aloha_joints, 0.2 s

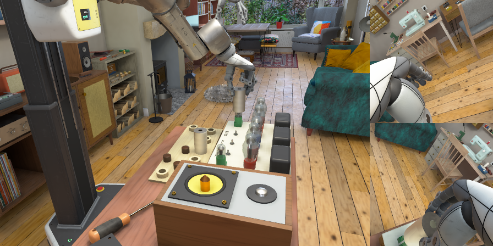R joints 78 52 -108 99 34 -31 78, 698 -155 185, -1 0 -100, 91 42 -1, 37, tips 14 23 134, 26 77 135, 7 76 135, -11 46 60. L joints 57 46 -45 116 44 -95 65, 678 167 397, 0 0 -100, -100 0 0, 104, tips 9 10 133, 25 -112 135, 7 -113 135, -11 -113 131. Torso joints 859. Camera 607 -1113 488, -11 91 -40, 99 9 -5
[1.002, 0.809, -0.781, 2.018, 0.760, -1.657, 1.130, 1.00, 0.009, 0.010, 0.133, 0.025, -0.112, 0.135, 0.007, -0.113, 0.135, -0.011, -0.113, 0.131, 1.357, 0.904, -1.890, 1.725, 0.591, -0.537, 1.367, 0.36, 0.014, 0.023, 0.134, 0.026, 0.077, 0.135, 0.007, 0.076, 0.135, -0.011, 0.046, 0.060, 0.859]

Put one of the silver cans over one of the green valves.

[1.002, 0.809, -0.782, 2.018, 0.759, -1.657, 1.130, 1.00, 0.009, 0.010, 0.133, 0.025, -0.112, 0.135, 0.007, -0.113, 0.135, -0.011, -0.113, 0.131, 1.288, 0.874, -1.865, 1.670, 0.538, -0.525, 1.373, 0.22, 0.014, 0.038, 0.131, 0.025, 0.069, 0.134, 0.007, 0.069, 0.133, -0.011, 0.046, 0.060, 0.859]
